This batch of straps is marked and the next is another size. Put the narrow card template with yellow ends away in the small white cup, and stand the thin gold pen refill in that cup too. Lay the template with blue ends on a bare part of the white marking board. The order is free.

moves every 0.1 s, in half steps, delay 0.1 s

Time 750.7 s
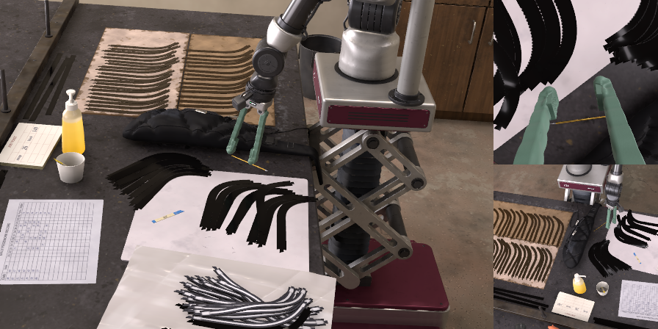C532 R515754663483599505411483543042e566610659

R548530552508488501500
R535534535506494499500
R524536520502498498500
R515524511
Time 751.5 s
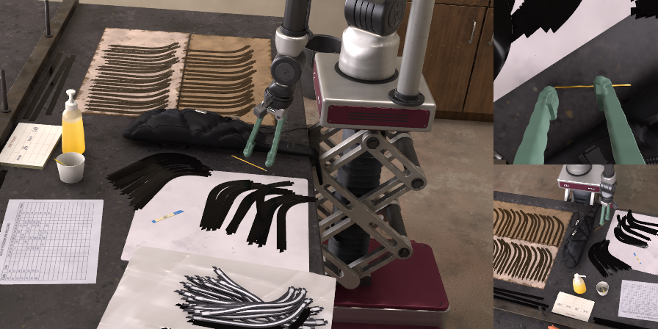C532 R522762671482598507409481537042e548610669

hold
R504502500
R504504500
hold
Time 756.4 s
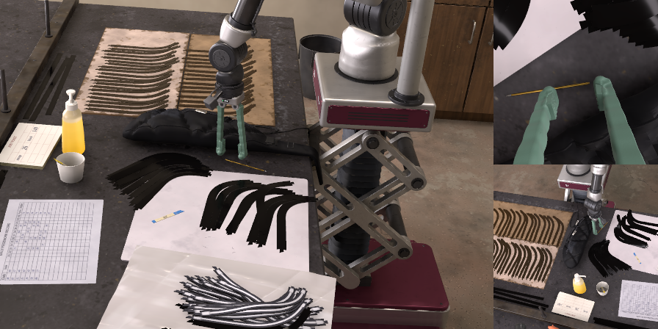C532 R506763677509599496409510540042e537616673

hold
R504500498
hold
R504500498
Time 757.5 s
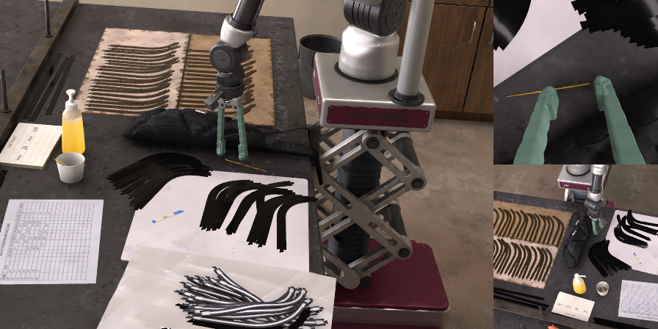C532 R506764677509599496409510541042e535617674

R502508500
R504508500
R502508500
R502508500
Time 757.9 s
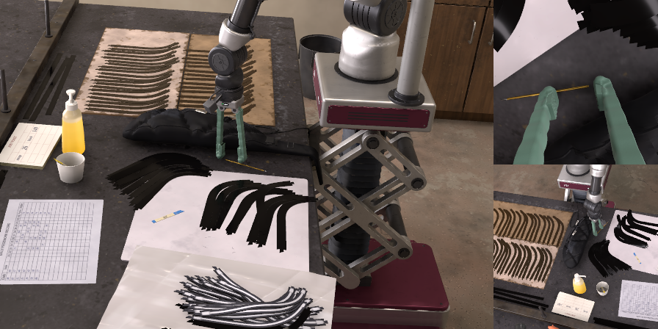C532 R506766677509599496409510541042e534619674

R504498502
R504498500
hold
hold
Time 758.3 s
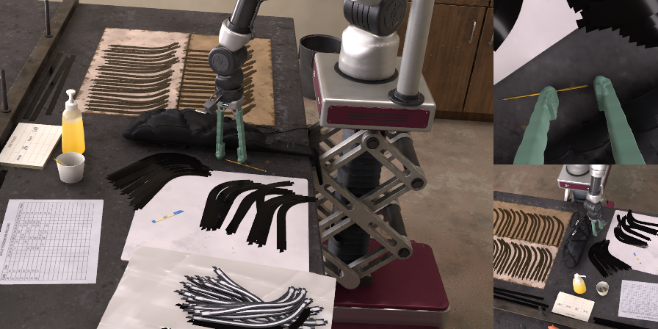C532 R506766677509599496409510541042e534618674

hold
R502500500
hold
R502504498
R504510498
R508514497
R517514493
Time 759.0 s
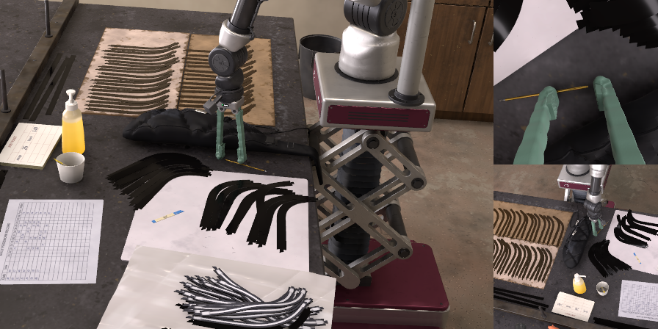C532 R506766677509600496409510541042e534618674

R525514488
R534512483
R540512479
R540512477
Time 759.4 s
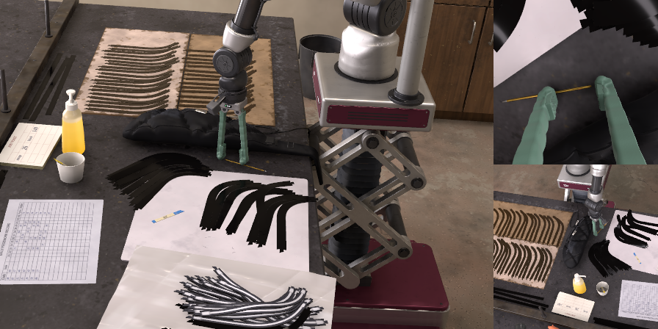C532 R507767676507600496409507541045e535618674

R538512475
R532512479
R532512477
R534512477
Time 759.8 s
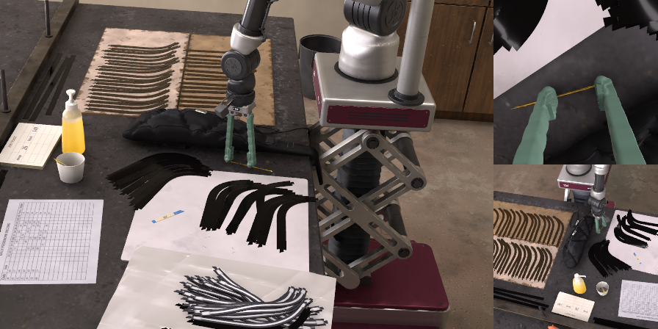C532 R512767673507600497409507541044e538617672

R532512481
R525512486
hold
hold
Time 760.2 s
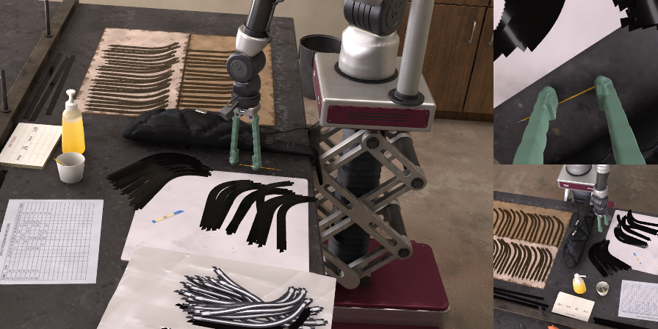C532 R515767671507600496409508541044e538617671

hold
R523512494497490494500
R533512495497482494500
R541512495499480494500
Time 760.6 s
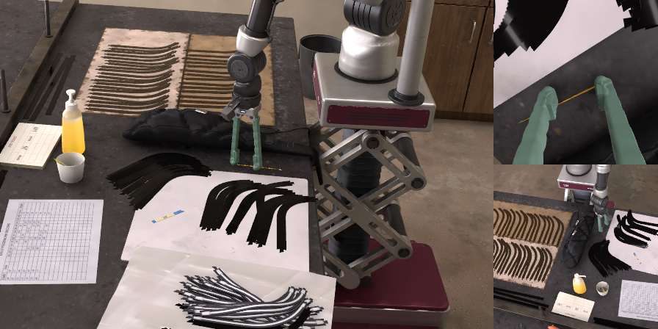C532 R516766671507600496407508537044e538616672

R542512498499480494500
R544512498499480494500
R544512500497480494500
R542512500499478494500
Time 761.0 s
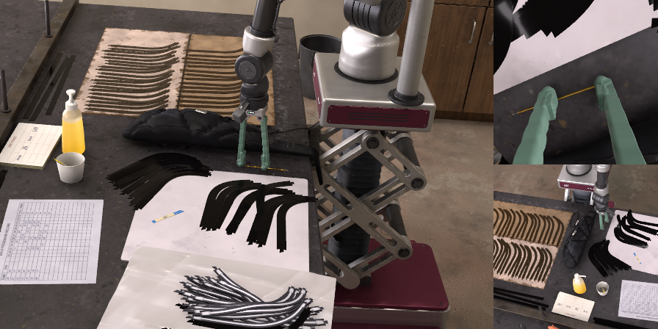C532 R521766671507600497403507523044e537615674

R540512499499480492500
R532512499
R522512500499496494500
hold
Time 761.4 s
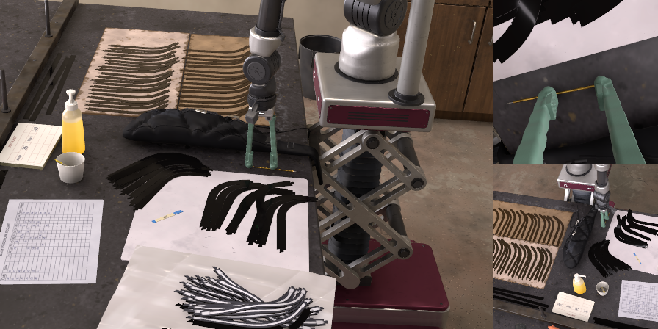C532 R525766671508600498401508513043e537614675

hold
R524512498
R532512499
R538512497499498494500
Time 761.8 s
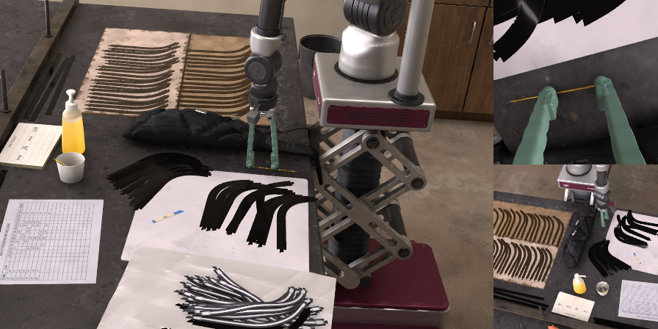C532 R526766671507600498401508512044e537614675

R538512497
R540510497
R538512499501498494500
R536512499
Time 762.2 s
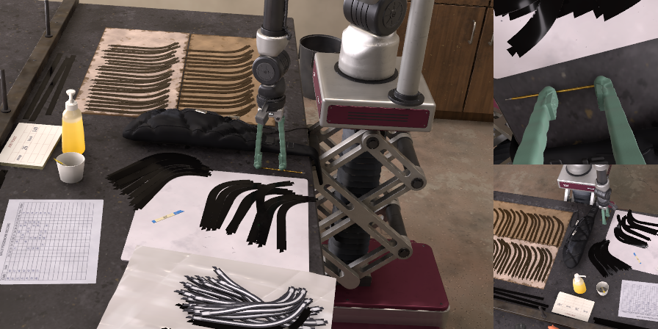C532 R531766670508600497401508511043e536614678

R538510499
R530512501499498494500
R522512500
hold
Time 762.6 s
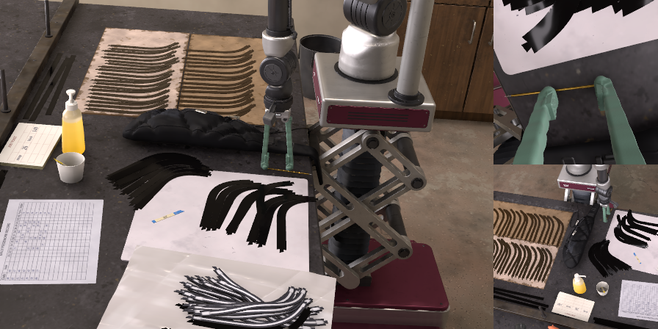C532 R534766670508600498401508510044e535614679

hold
R528512498501502494500
R538512497
R545512496501502494500
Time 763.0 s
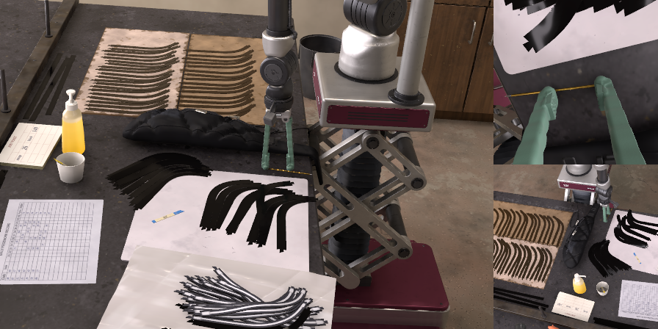C532 R536766670508600498401508511044e535614679

R545514496
R542514498499502494500
R542512498499502494500
R542514498499502494500
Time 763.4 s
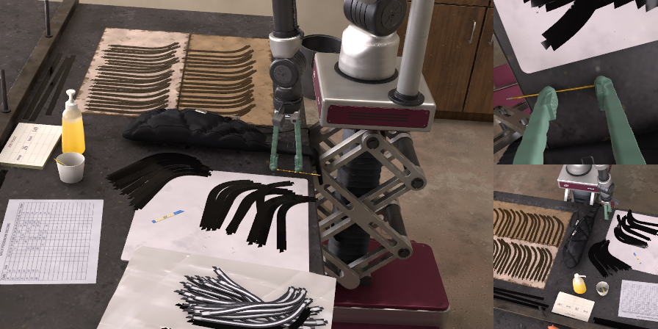C532 R541766669508600498401508512044e532615681

R542512498501504494500
hold
hold
R518512502
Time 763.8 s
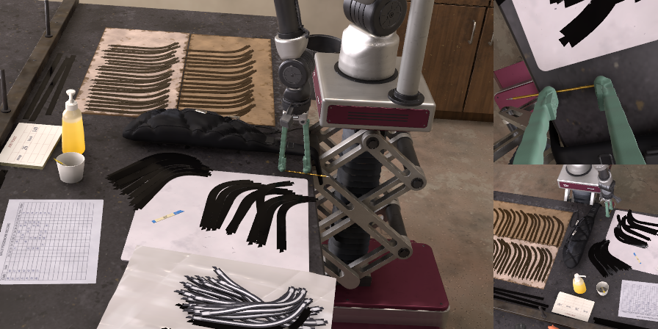C532 R545766668508600498401508514043e531615682

hold
R514508503499496494503
R502488504499484494500
R486464503496472498500
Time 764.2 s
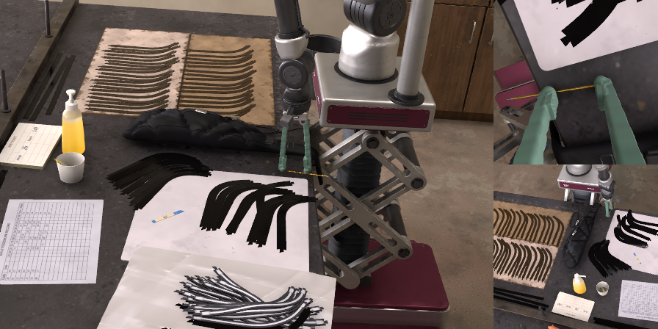C532 R545766668510600498401510511047e534613680

R492460497494466501500
R506476501496464502494
R514490501498464500500
R520494500498464500493
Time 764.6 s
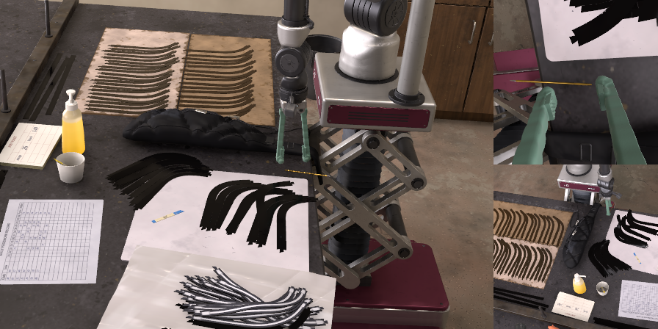C532 R544759668510599497402509485040e546606677

R522496498496464500500
R520498498496464500496
R520498498496464502500
R524498496496464502496
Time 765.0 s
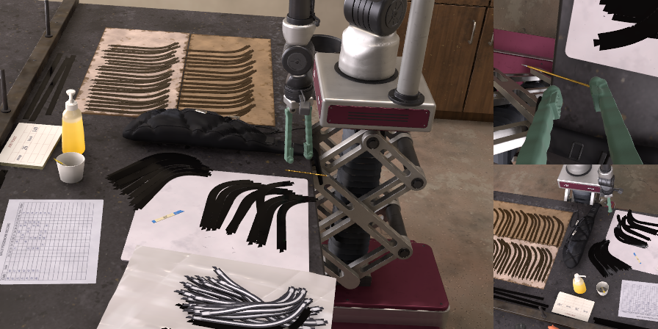C532 R548758668511599498410509458032e547605678

R522500498496464500500
R520502498496464500496
R520502498496466500500
R522502496496466500495
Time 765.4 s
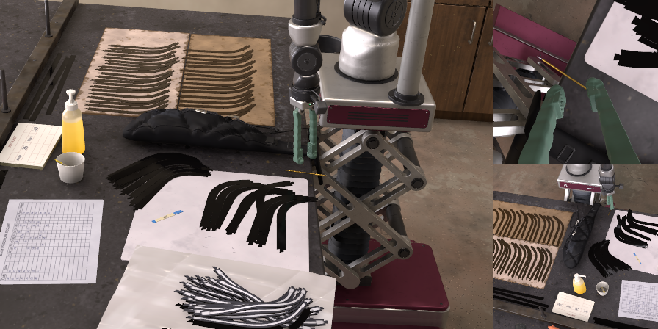C532 R552758667511599497424506435024e546605678

R522502498496464502500
R522502498498464502500
R522504498498466500500
R520506496496464500500
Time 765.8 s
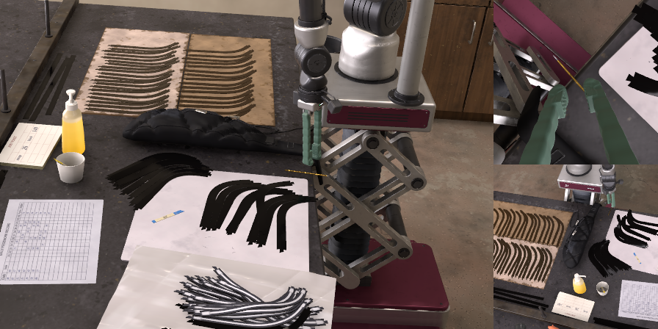C532 R556758667510599498445504417019e547606675

R520506496496464500500
R520506498496464500500
R518510498496464502500
R514512497496466502500
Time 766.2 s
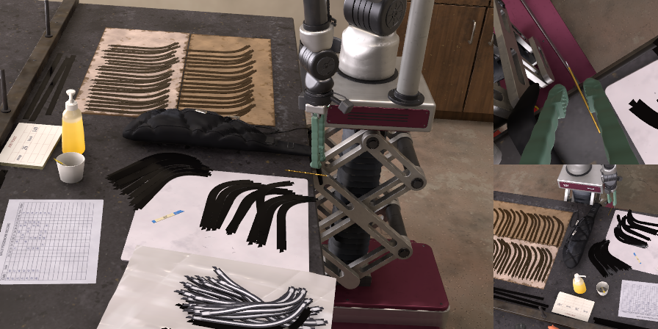C532 R560760666511599498470501405019e547608673

R512508499498476500500
R508504499500486500500
R504502500500494500500
hold
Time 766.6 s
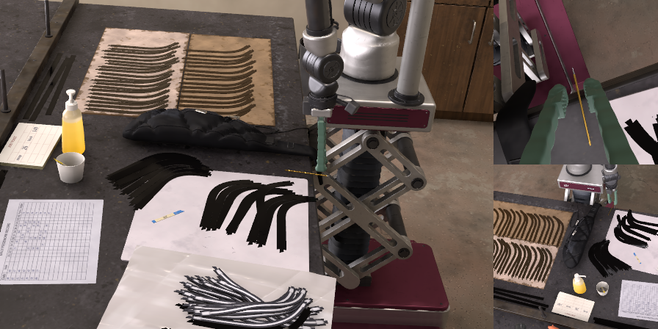C532 R561761666511599498486500401019e547610671

hold
R504500498
R504502498500500500493
R506514499500500502500
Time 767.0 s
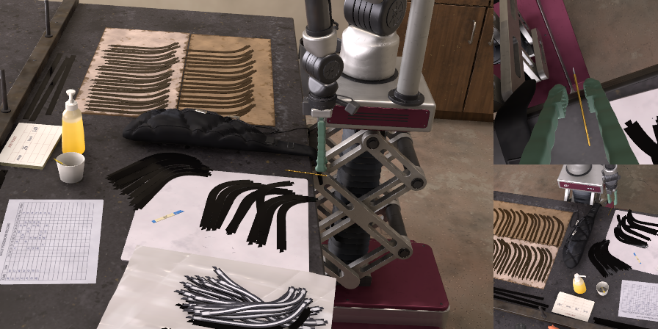C532 R561761666511599498486500401019e547610671

R510528499501500506500
R510530499
R506524499
R502514500
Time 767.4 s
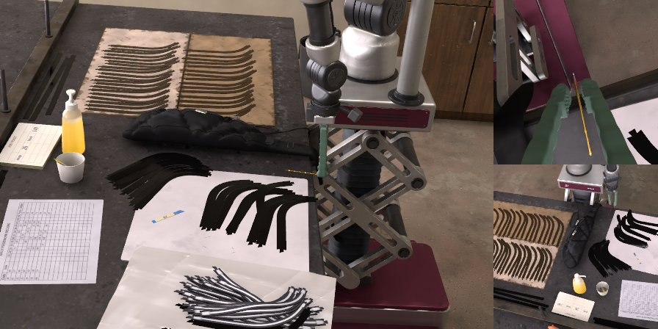C532 R563767666508600499486500401012e544616666

R502506500
R504502498
hold
hold
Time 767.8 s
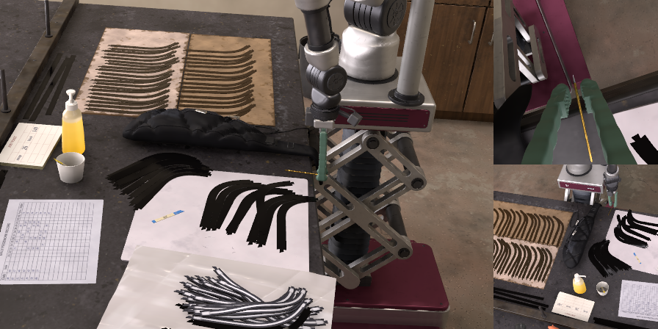C532 R562768666508600499486500401012e543618665

R502500498500500500488
hold
hold
hold
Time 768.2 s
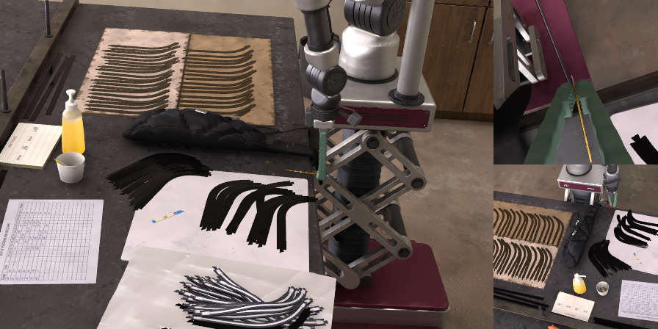C532 R562768666509600499486500401001e543618665

R504496500
R504486500
R500476498
R492464499
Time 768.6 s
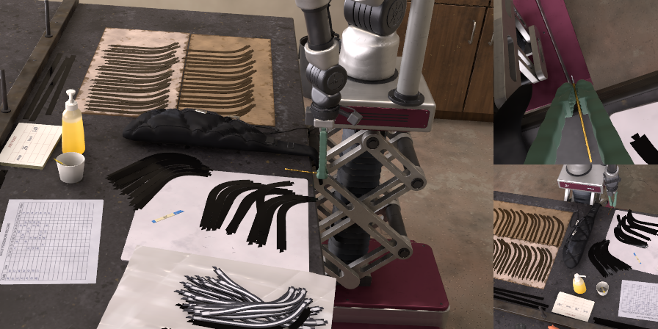C532 R562766666509600499486500401001e546614667

R488460501
R492474501
R500492500500500500500
hold
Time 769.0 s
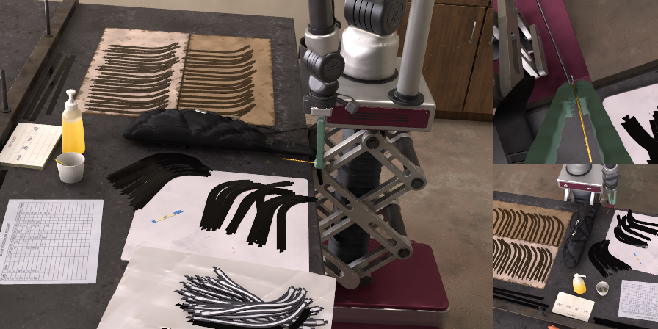C532 R560760666508600499486500401001e550608671

R502500500
R498494496
R478474478497506506500
R455450458497514512500
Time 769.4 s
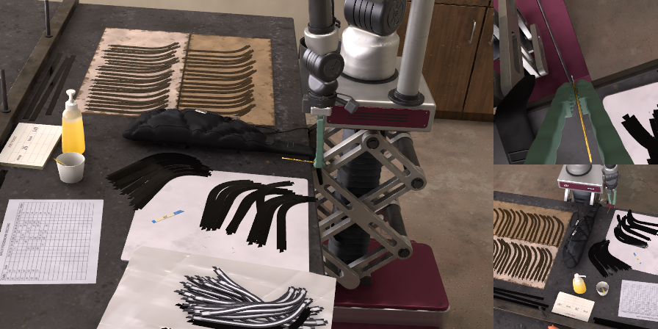C532 R559759665508600498485500401001e553606672

R444438449496520518500
R442438447494522522500
R440440445494522524500
R438442445494524524500
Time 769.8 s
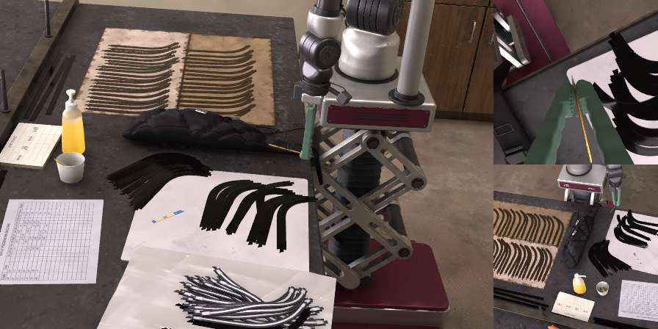C532 R548748656497600495473494404001e568597674

R446448449494522522500
R453456458494524520500
R472472476489554509500
R493490491482588498500
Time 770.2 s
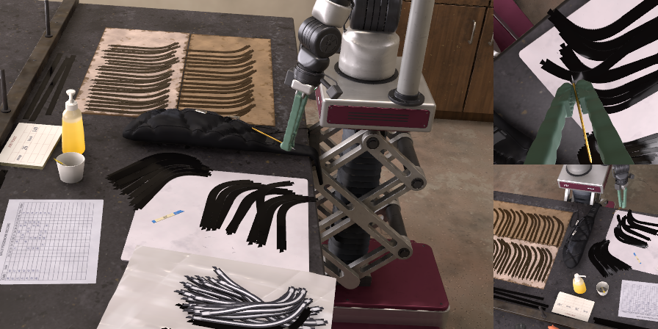C532 R535736645481598492452484414001e589595670

R502498498478602494500
R502498498478604494500
R504496498478606494500e485510487
R504496498476604494500e470504495
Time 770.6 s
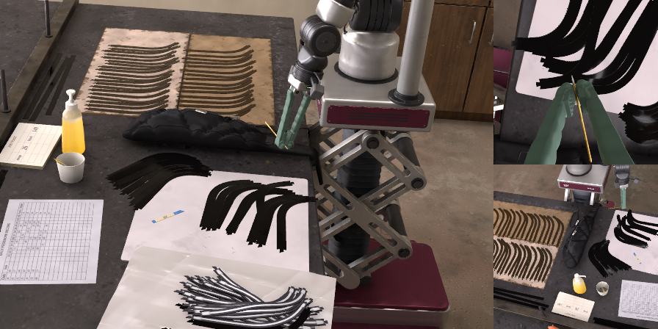C532 R534736645480598493406479475001e594597668

R502498500477604492500e468504495
R502498498477606492500e470506493
R504498498477606492500e472508494
R498496496478600494500e473508492
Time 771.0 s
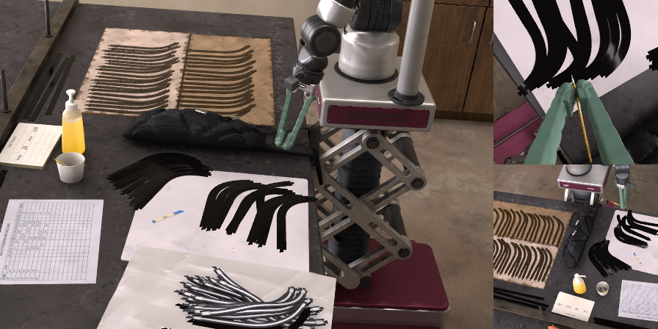C532 R534736645480598492411485543001e593597668

R466488479484560505500
R431480460489520515500
R411480458492502521500
R404482470492498523500
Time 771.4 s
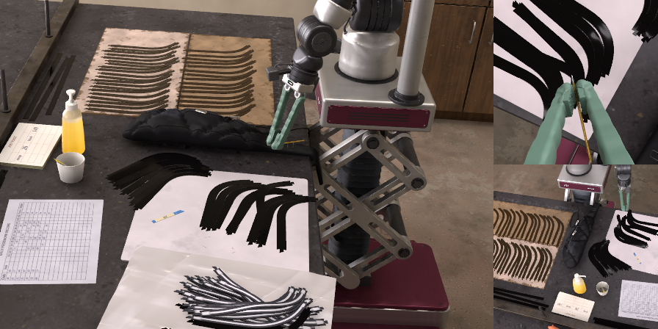C532 R524734639472595490441491580001e591599665

R401484480492498525500
R397486485492498525500
R399488489492498523500
R400490494492498523500
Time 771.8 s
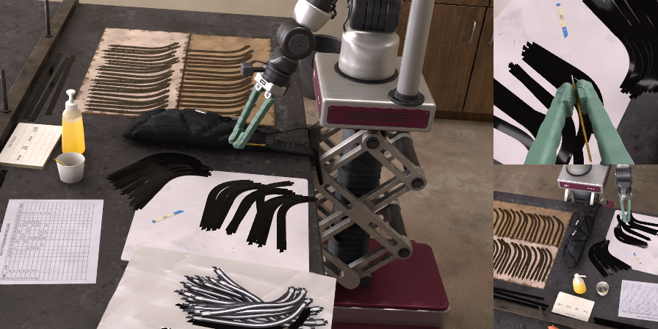C532 R504732635457589485442486580001e580600665

R398490497492496523500
R398490497492496523500
R398492501490498523500
R401494504490496523500
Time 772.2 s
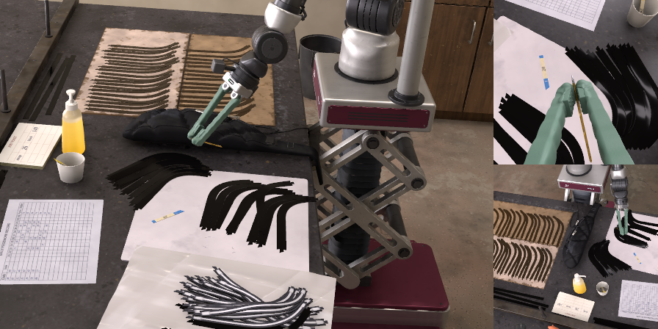C532 R477730634441578478444480580001e555604673

R399494505492496523500e404546522
R399496507492498523500e410552516
R401496508492498523500e410556520
R399496511492496523500e407560526
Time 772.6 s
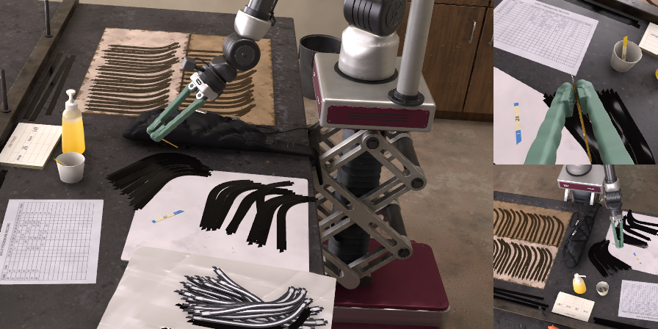C532 R457729635430567474446476581001e543609676

R400498514492496523500e402566540
R402498514492496523500
R400498514492496523500
R405498512492496523500
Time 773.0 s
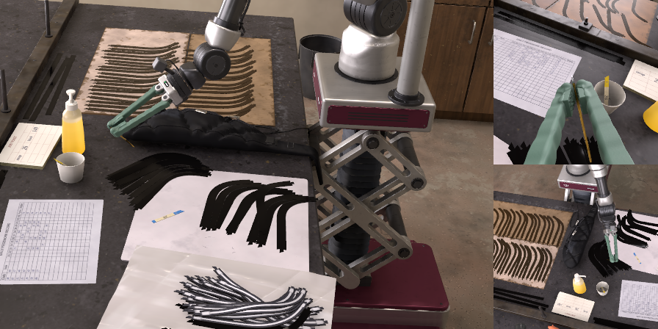C532 R431728639419550469450471582001e524621684

R415500513492498521500e425580538
R427500512492498517500e433576538
R441500511495498512500
R459500507497498508500
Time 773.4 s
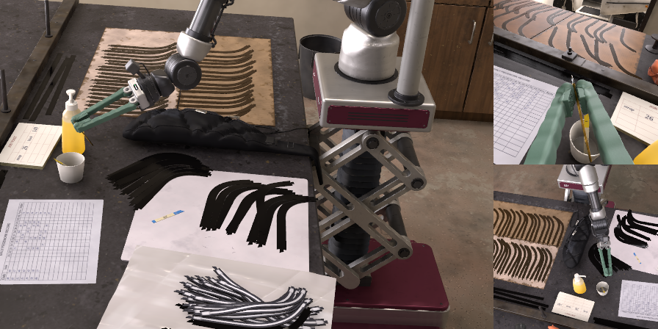C532 R412728642413536466454469583001e513632691

R480500502
hold
hold
hold
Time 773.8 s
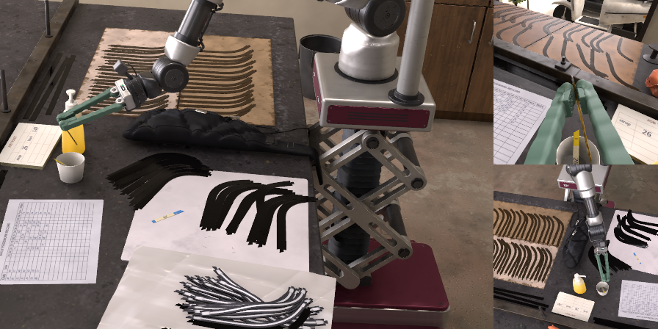C532 R408728642413534465454468583001e511634692

hold
hold
R502496500
hold
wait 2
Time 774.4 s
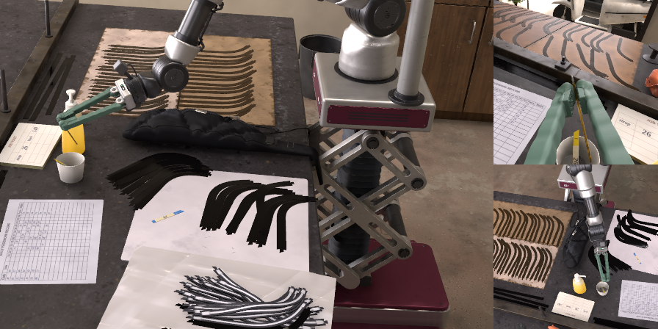C532 R407728642413534465454468583001e512634692

R499512488494502497500
R494530475490504495500
R496548478488504495500e463576507
R501554486490504497500e460580517
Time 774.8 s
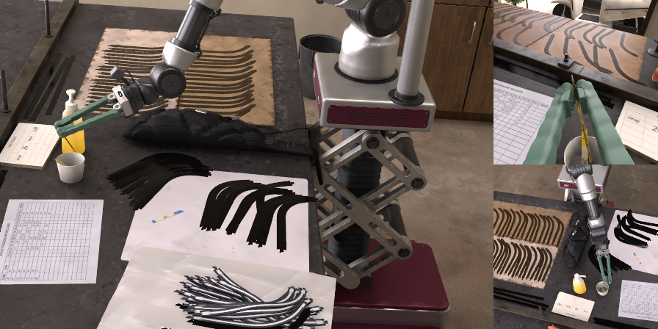C532 R406732639413535465455473585001e510637691

R502548498494502499500
R504540498
R506530501
R506522503
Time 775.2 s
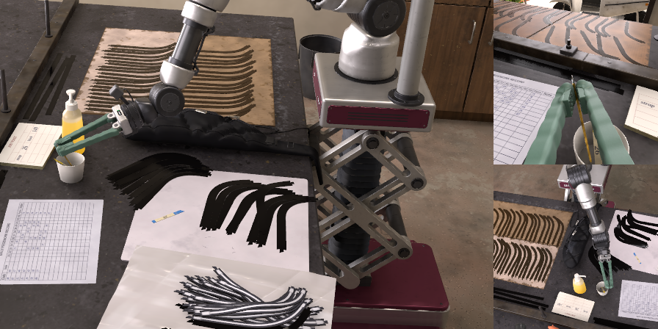C532 R406743638413534465456477587001e505648693

R504510500
R504502498500500500510
R504498498500500500506
hold
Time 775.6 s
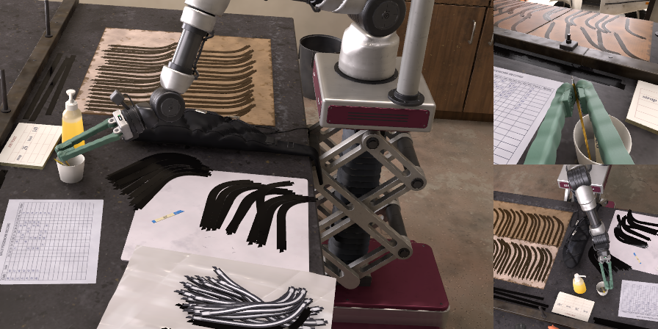C532 R406745638413534465456477587012e504650693

R502498500
hold
hold
hold
R518480506
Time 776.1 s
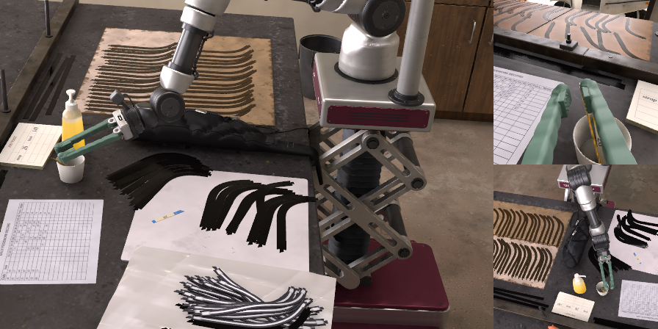C532 R406745638413534465456477587012e504650693

R533462513500500500503
R548448520500500500503
R554446523500500500514e515454511
R558446523
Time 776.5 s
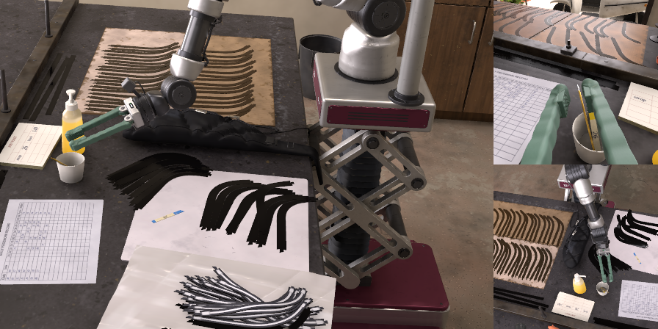C532 R414737642413534465456477587016e507642695

R562446523500502500512
R556454523
R548460520500500500505
R541468516
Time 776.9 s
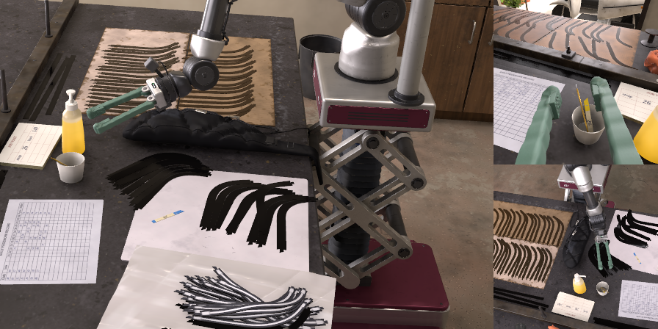C532 R427726647413534465456477587040e514625699

R533476513
R519486508
hold
hold
